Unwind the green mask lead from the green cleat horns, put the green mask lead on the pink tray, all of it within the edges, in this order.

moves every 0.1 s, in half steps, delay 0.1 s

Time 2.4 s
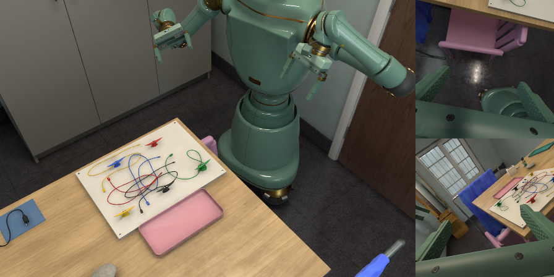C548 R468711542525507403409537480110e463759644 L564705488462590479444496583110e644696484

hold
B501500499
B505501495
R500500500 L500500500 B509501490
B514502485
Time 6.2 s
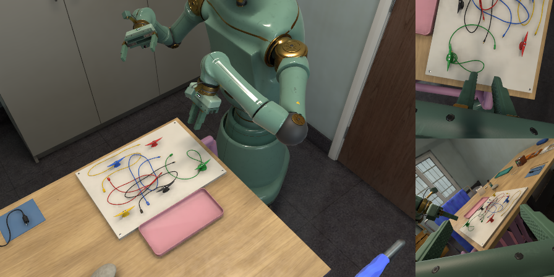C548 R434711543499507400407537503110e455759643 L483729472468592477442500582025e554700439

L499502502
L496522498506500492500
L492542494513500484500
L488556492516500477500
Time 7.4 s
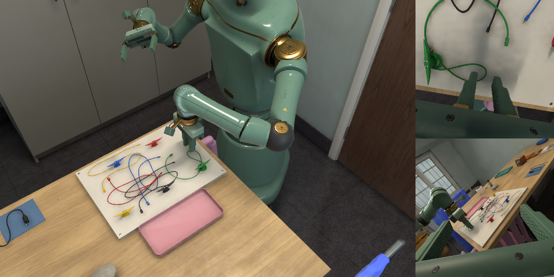C548 R434711543499507400407537503110e455759643 L479754470498600498442500581025e547711442

hold
hold
hold
hold
L502500501
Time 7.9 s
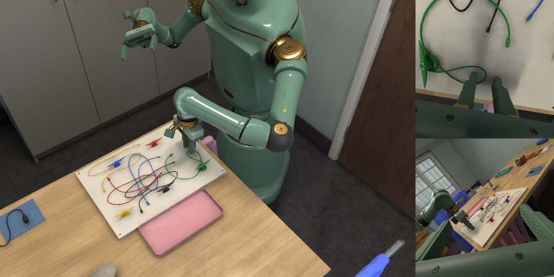C548 R434711543499507400407537503110e455759643 L479755470498600498442500581025e547711442

L502504501
L500508500
L500510500
L502510501
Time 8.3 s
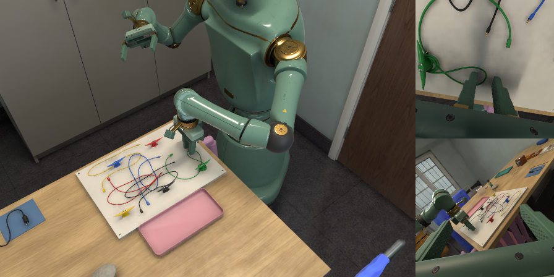C548 R434711543499507400407537503110e455759643 L479757470498600498442500581025e547712442

L502512501
L502512501
L500500500
hold
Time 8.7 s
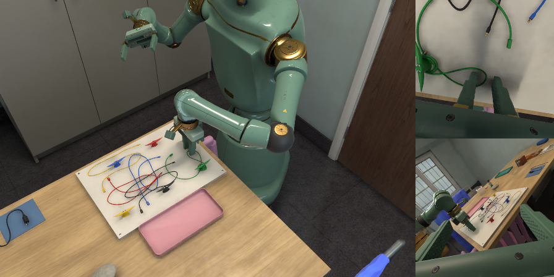C548 R434711543499507400407537503110e455759643 L479757470498600498442500581025e547712442

hold
hold
hold
hold
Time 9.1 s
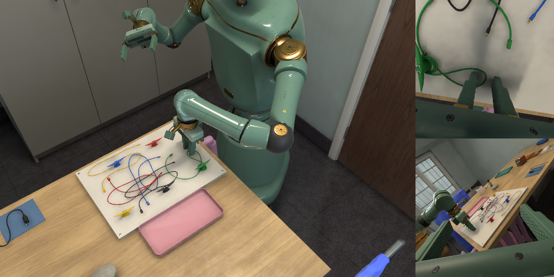C548 R434711543499507400407537503110e455759643 L479757470498600498442500581025e547712442

hold
L502502501
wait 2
L502504501500500500475
hold
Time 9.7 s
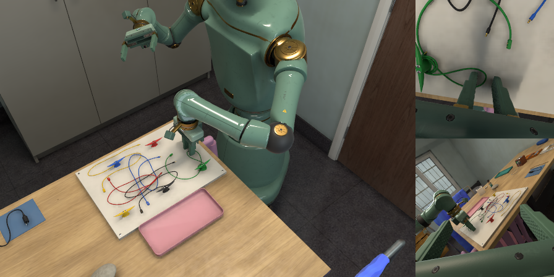C548 R434711543499507400407537503110e455759643 L479757470498600498442500581024e547712442

hold
hold
hold
hold
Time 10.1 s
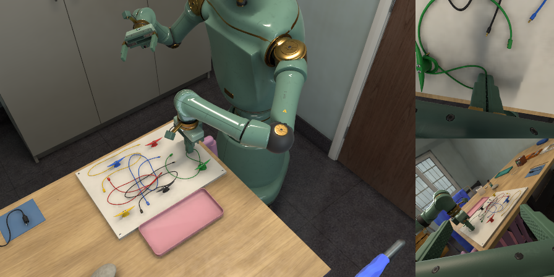C548 R434711543499507400407537503110e455759643 L479757469498600498442500581001e547712442

L500484504
L499462511498502504500
L498444521490502515500
L499436533484504523500
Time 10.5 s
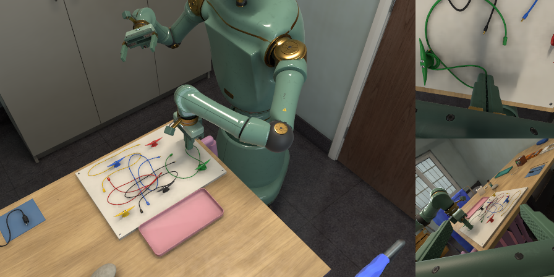C548 R434711543499507400407537503110e455759643 L478751472494600495443500582001e547709442

L498432539481504528500
L496434543481504528500
L495432540482504527500e487458498
L494428538485504526500e483448503
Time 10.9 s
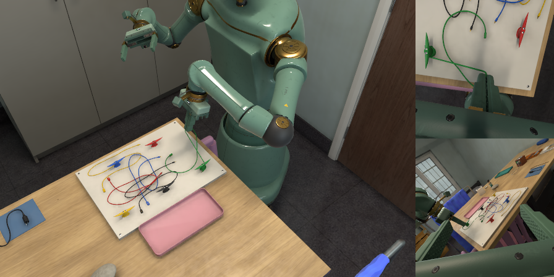C548 R434711543499507400407537503110e455759643 L478736480473595482445500584000e545702441

L495420531488504519500
L494412526494504512500
L492406525495506509500
L494406521496504507500
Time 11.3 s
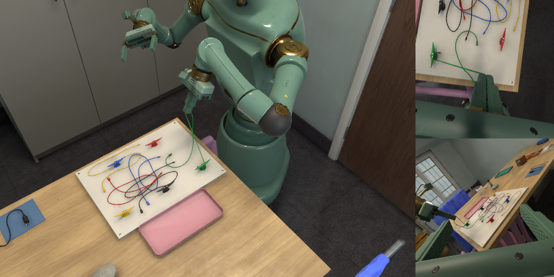C548 R434710543499507400407537503110e455759643 L477719485463590476447501585000e541690443

L498412508497502505500
L499416497499500506500
L504420484497498505500
L507422472498498504500
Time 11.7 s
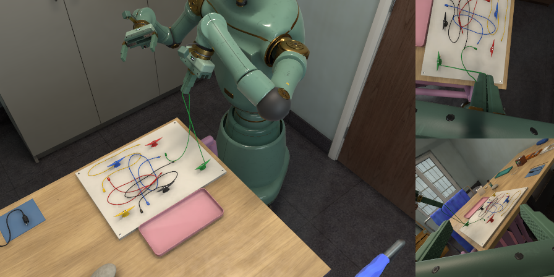C548 R434711543499507400407537503110e455759643 L477701485459588474447500585000e542678445

L509422464498496504500
L508424462498496504500
L508424462498496504500
L509426464498496504500
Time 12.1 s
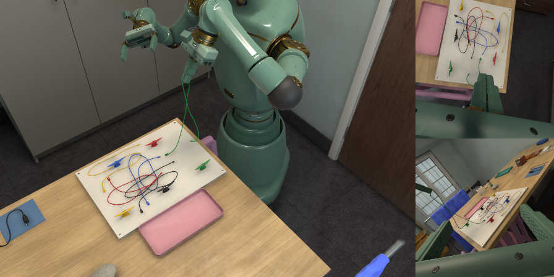C548 R434711543499507400407537503110e455759643 L479684477458586472445500583000e549669446

L508428466496496503500
L507436468496496503500
L505462482
L501486494499498502500
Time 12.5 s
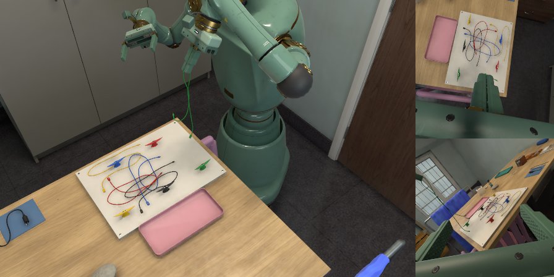C548 R434711543499507400407537503110e455759643 L480672470457585470443500582000e553662448

hold
hold
L502500501
hold
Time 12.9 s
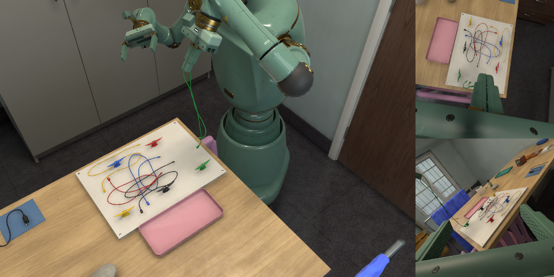C548 R434711543499507400407537503110e455759643 L480671470457585469442500581000e553662448

hold
hold
hold
hold
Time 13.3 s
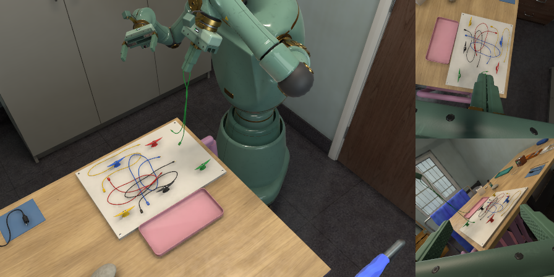C548 R434711543499507400407537503110e455759643 L480671470457585469442500581000e553662448

hold
hold
hold
hold
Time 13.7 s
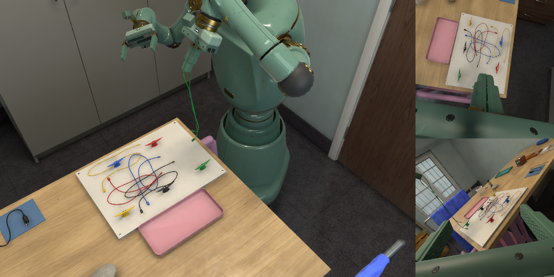C548 R434711543499507400407537503110e455759643 L480672470457585469442500581000e553662448

hold
hold
hold
hold
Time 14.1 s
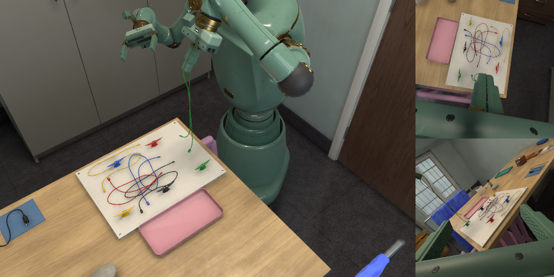C548 R434711543499507400407537503110e455759643 L480672470457585469442500581000e553662448

hold
hold
hold
hold
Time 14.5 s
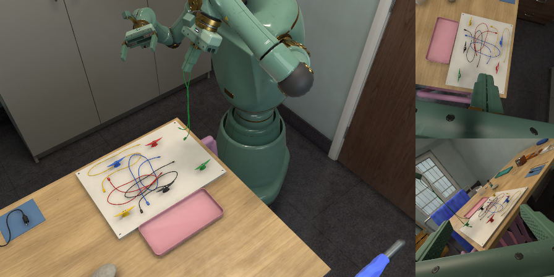C548 R434711543499507400407537503110e455759643 L480671470457585469442500581000e553662448

hold
hold
hold
hold
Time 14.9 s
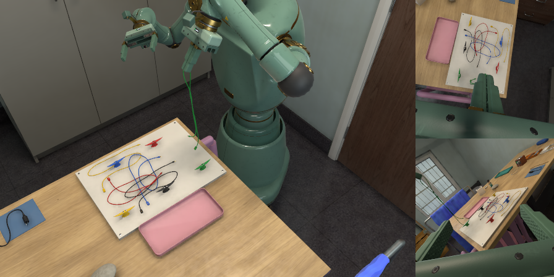C548 R434711543499507400407537503110e455759643 L480672470457585469442500581000e553662448

hold
hold
hold
hold
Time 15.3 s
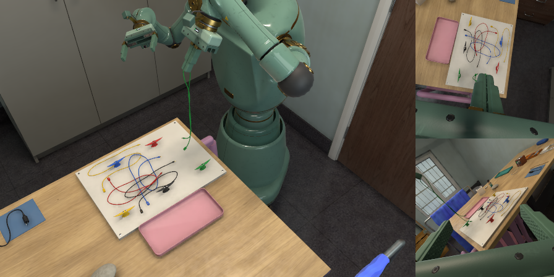C548 R434711543499507400407537503110e455759643 L480671470457585469442500581000e553662448

hold
hold
hold
hold
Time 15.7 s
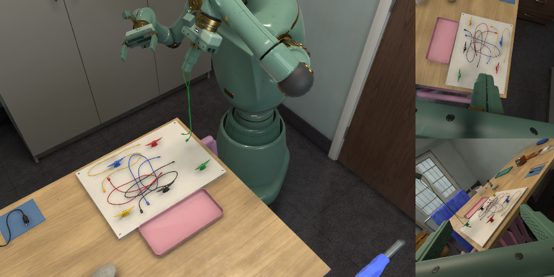C548 R434711543499507400407537503110e455759643 L480671470457585469442500581000e553662448

hold
hold
hold
hold
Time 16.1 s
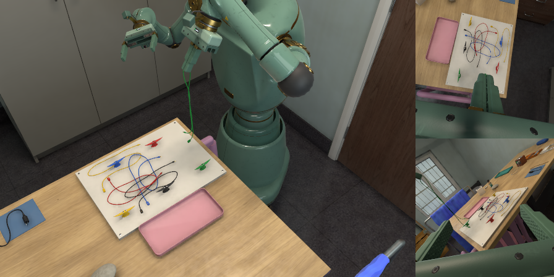C548 R434711543499507400407537503110e455759643 L480672470457585469442500581000e553662448

hold
hold
hold
hold
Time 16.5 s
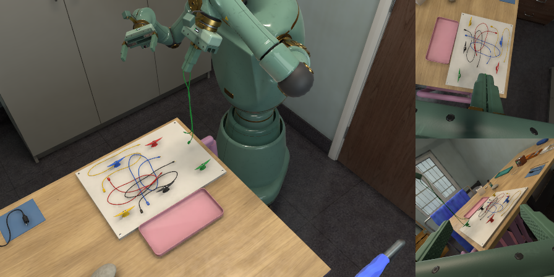C548 R434711543499507400407537503110e455759643 L480671470457585469442500581000e553662448

hold
hold
hold
hold
